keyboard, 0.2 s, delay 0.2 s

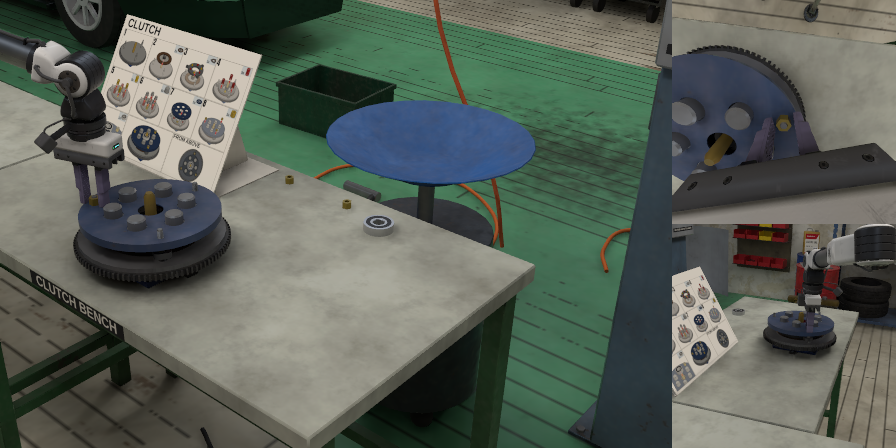R -411 715 1399, 0 100 0, -93 0 37, 27. Base. Camera 820, 1 48 88, 100 -1 0

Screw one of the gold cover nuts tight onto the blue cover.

> r10
